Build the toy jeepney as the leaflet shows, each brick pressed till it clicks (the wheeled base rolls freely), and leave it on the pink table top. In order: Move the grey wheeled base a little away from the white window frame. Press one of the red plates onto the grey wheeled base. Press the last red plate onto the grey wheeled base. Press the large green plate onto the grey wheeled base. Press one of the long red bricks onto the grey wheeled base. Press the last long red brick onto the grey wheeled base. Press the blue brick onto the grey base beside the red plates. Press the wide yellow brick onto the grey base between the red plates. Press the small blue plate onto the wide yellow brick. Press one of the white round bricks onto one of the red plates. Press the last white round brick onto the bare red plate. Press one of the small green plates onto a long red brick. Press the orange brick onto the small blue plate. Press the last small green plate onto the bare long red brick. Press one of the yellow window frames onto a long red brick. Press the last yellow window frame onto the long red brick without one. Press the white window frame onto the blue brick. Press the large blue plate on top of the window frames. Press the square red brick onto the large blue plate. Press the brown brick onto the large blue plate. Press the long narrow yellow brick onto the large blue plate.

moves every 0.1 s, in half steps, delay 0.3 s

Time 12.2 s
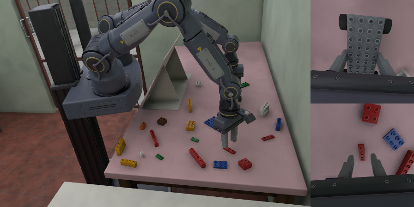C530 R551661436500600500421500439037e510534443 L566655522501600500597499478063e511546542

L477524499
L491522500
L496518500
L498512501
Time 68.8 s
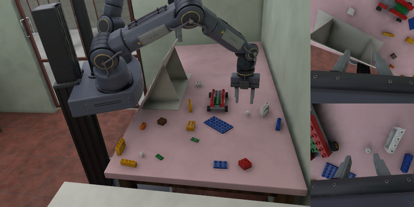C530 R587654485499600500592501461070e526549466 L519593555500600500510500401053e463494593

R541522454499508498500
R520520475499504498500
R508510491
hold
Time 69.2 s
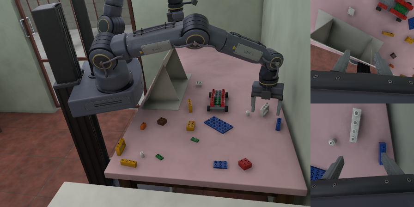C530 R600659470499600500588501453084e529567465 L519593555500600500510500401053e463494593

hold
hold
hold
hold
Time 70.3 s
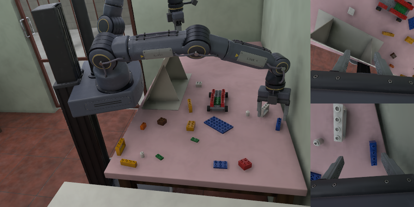C530 R601660469500600500588500452084e529570466 L519593555500600500510500401053e463494593

R496526497
R496522500
R498514501
R498506501
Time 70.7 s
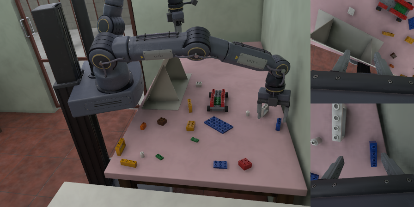C530 R601664468500600500589500455084e529574466 L519593555500600500510500401053e463494593

hold
hold
R496498500500500500460
R496498500500500500460
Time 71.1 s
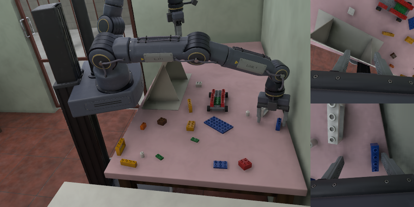C530 R601667468500600500589500455084e529576467 L519593555500600500510500401053e463494593

R498498501500500500460
hold
hold
R497498502500500500460
R496498500500500500460
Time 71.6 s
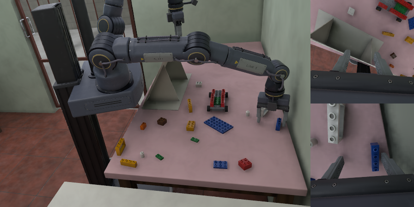C530 R601667468500600500589500455080e529577467 L519593555500600500510500401053e463494593

R496498500500500500460
R497498499500500500460
R498498501500500500473
hold
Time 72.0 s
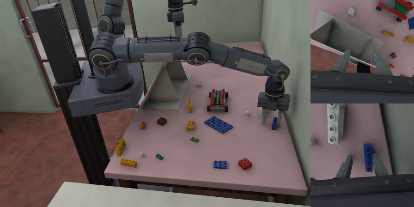C530 R601667468500600500589500455027e529576467 L519593555500600500510500401053e463494593

hold
hold
hold
R497482502
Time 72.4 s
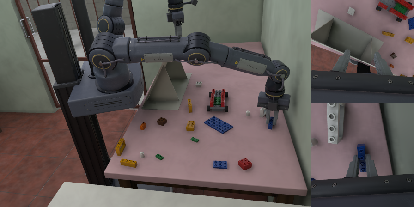C530 R601667468500600500589500455015e529577467 L519593555500600500510500401053e463494593

R495464503
R487442514499508498500
R476430532500520500500
R457436559500538500500
R441452583500552500500
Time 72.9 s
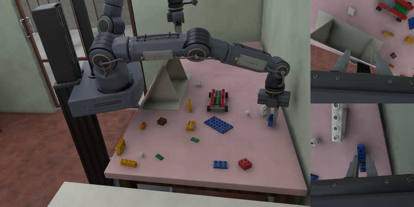C530 R600660470500600500588500452015e529568465 L519593555500600500510500401053e463494593

R430470597500562500500e485418534
R426482601501566502500e486436545
R425490604501568502500e487446558
R425494604501568502500
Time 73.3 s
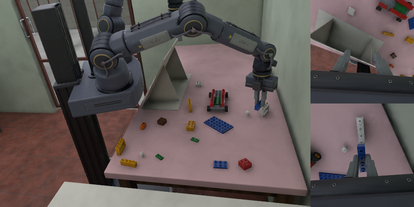C530 R589650486501600500565499424015e525547469 L519593555500600500510500401053e463494593

R425496604500566500500
R426498601500566500500
R433504593500562500500
R440510582501556502500
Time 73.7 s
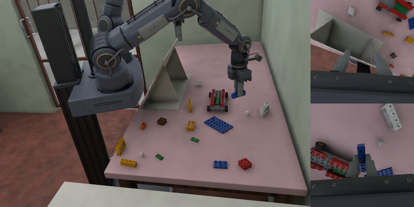C530 R573648508500600500520500402015e522535484 L519593555500600500510500401053e464494593

R460512555501538502500
R475514533500522500500
R489508513
R497502502
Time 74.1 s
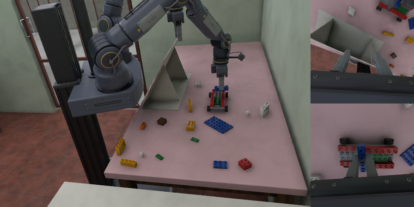C530 R560650526499600500480499402015e518532499 L519593555500600500510500401053e464494593

hold
hold
hold
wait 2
R496498497
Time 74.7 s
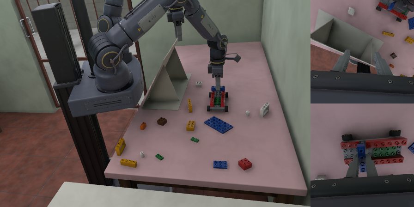C530 R559652527500600500477500403014e517532501 L519593555500600500510500401053e464494593

hold
R499500498
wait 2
R498502501
R500506500
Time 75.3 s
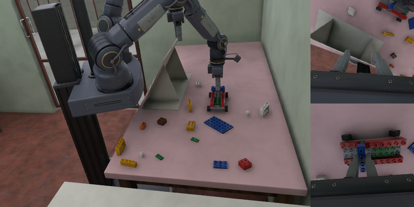C530 R559652527500600500477500403014e518532501 L519593555500600500510500401053e464494593

R500508500
R499510498
R499510498
R498512497
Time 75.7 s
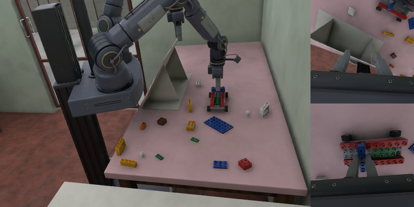C530 R559653527500600500477499403014e518533501 L519593555500600500510500401053e464494593

R498512497
R498510497
R498508497
R496508497
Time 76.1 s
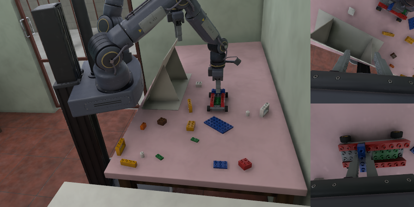C530 R559656527500600500477500403014e519535502 L519593555500600500510500401053e464494593

R496506500
R496502500
R496504500
hold
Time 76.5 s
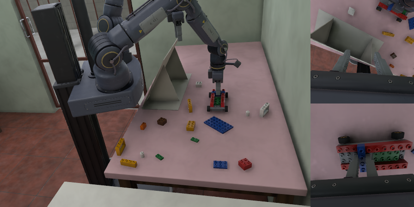C530 R559658526500600500477500403014e520536502 L519593555500600500510500401053e464494593

R497508499
R497512499
R496518497
R496522497
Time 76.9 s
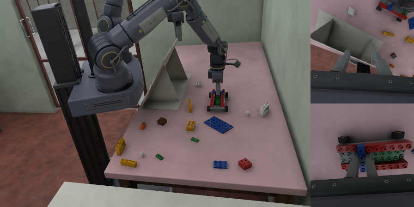C530 R559658527499600500477500403014e520536501 L519593555500600500510500401053e464494593

hold
hold
R495522496500500500500
hold
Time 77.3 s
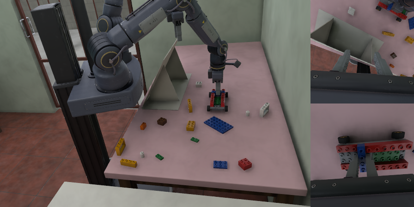C530 R559658527500600500477500403015e520537502 L519593555500600500510500401053e464494593

hold
R497510495
R495490496
R496486497
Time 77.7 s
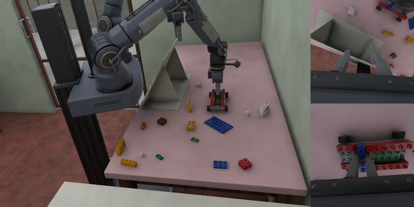C530 R559659527500600500476500403015e520537502 L519593555500600500510500401053e464494593

R498486501
R498490501
hold
hold
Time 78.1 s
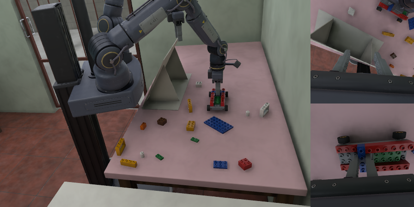C530 R559657526500600500476500403014e519536501 L519593555500600500510500401053e464494593

hold
R499504498
R499510498
R497512499
R498508501
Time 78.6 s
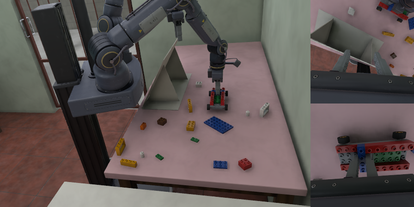C530 R559657526500600500477500403014e519536501 L519593555500600500510500401053e464494593

hold
hold
hold
hold
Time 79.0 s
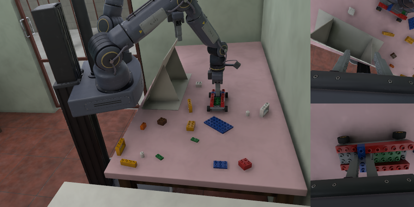C530 R559659527500600500477500403014e520537502 L519593555500600500510500401053e464494593

R497498499500500500510
R497498499500500500509
hold
hold
R500496500
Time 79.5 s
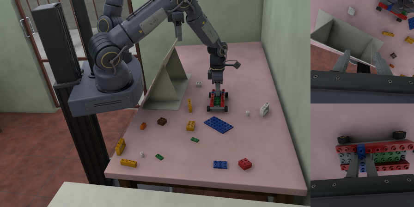C530 R559659526500600500477500403014e520537502 L519593555500600500510500401053e464494593

R500482500
R497468495 L499500498
R492464474 L498508488502494499500
R487470445 L499522473502488499500
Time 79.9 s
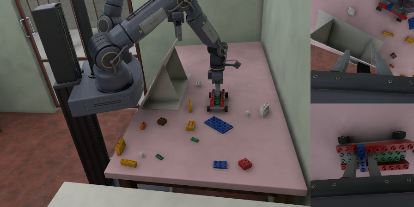C530 R559656526500600500477500403023e519536501 L519593555500600500510500401053e464494593

R483482409499498498500 L498542448500478500500
R478494384500498500530 L500558427500468500500
R473502371 L499572409500460500500
R473504371500498500500 L499578404499458498500
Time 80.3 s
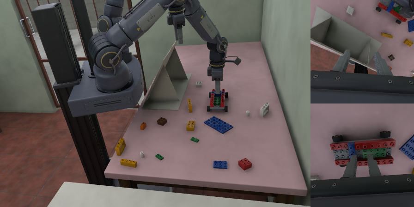C530 R556651511500600500477500403023e517528493 L519600546500600500523500403053e468495588

R473506371 L499580404499456498500
R474508372498498501500 L499578404499456498500
R473508371498498501500 L498580402499456498500
R473506371 L499580404497456499500
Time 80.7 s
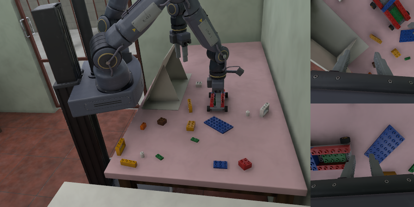C530 R551653483500600500479500402052e515525474 L520617525500600501553501415053e479502567

R474506372500498500500 L499580404497458499500
R473508371 L500582402499456498500
R473510371 L501582403499456498500
R473510371498498501500 L500582406499458498500
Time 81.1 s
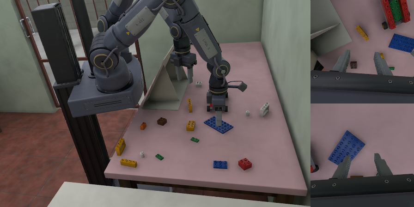C530 R546654457500600500480500402053e511525455 L520633507500600501575501434053e484515543

R476512380e466528423 L499578416497462499500
R479516397 L499570429497468499500
R484518426499500498500 L500554452497478499500
R491518459 L500534475499488498500
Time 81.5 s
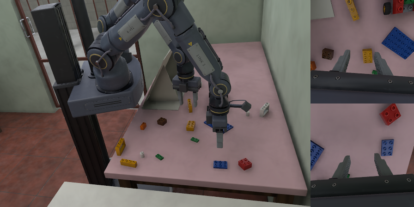C530 R541657429499600500481500402053e503530437 L520651486500600501592501461053e484534524

R496510484 L500516491
hold
hold
hold
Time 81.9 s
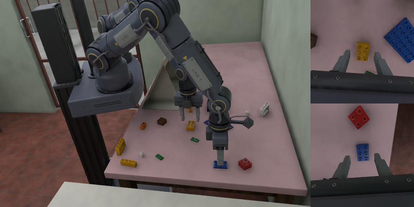C530 R539661418500600500481500402053e501534430 L520661479500600501596500472053e484544518

R498498501
hold
hold
R499498503
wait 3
L497508499
L496520497
L497524499
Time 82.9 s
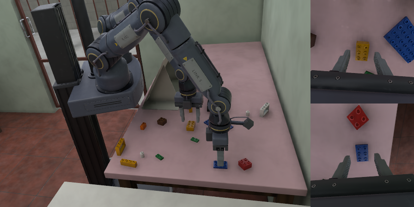C530 R539661418500600500481500402053e501534430 L520660479500600501596500471053e484544518

L500520500
L498512501
hold
hold
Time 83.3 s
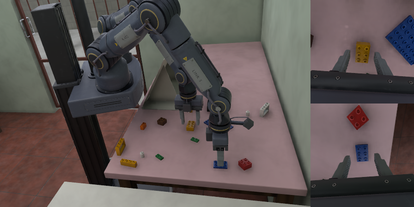C530 R539661418500600500481500402053e501534430 L520665478500600501596500471053e484548517

L499498503498500501460
L499498503498500501460
L498498501500500500460
hold
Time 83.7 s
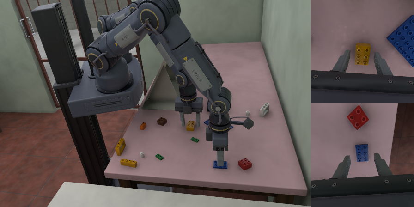C530 R539661418500600500481500402053e501534430 L520666478500600500596500471053e485548517

hold
L499500503500500500460
hold
hold
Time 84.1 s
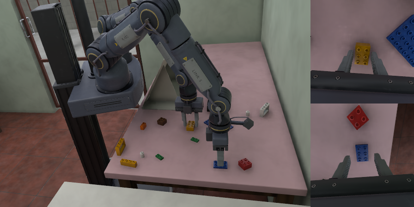C530 R539661418500600500481500402053e501534430 L520666478500600500596500471031e485548517

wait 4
L497486504
L501470506
L513452518
L526444538500498500500
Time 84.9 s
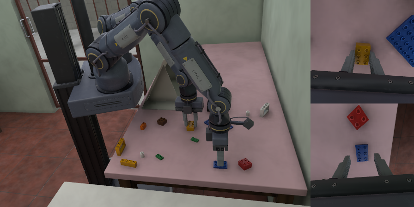C530 R539661418500600500481500402053e501534430 L520665479500600500596500471030e485548517

L545448564
L558460582500498500500
L563472591500498500500
L566478596500498500500
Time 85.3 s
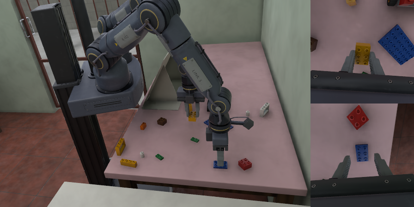C530 R539661418500600500481500402053e501534430 L526654486500600500596500472030e487538524

L567484595500498500500e545490564
L568488597502496499500e546498566
L566492593e541504560
L567494595e538508559
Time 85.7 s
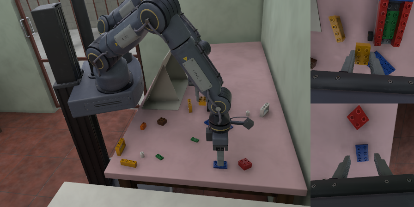C530 R539661418500600500481500402053e501534430 L543649510500600500597500474030e496533538

L561500587500498500500e534514552
L551504575
L538508555
L519512530
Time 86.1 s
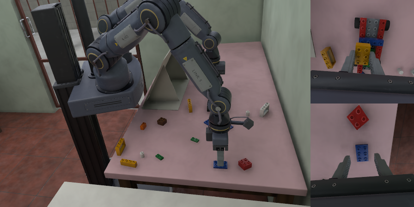C530 R539661418500600500481500402053e501534430 L555649527500600500597500475030e505535551

L505508513
L500502504499498498500
hold
hold
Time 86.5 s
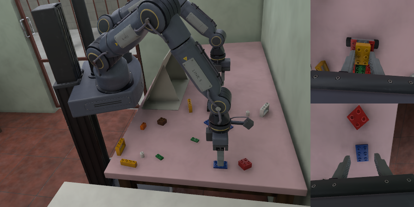C530 R539661418500600500481500402053e501534430 L561651535500600500597500476030e508538555

L499500498
L498504497
L497506499500500496500
L498508501498500492500
L496510500498500492500
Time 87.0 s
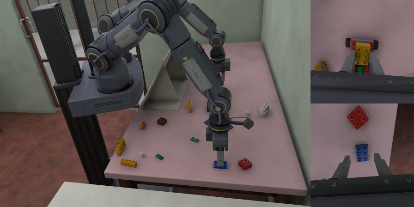C530 R539661418500600500481500402053e501534430 L561651535500600500597500477030e508538555

L497512499499500494500
L497512499
L497512499
L497506499
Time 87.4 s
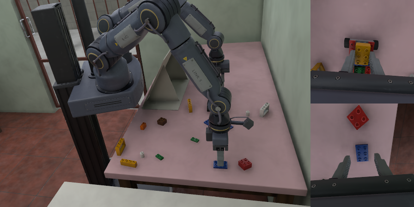C530 R539661418500600500481500402053e501534430 L561654534505600499597495477030e508538554

L496504500
L494504501
hold
L497500502499500503500
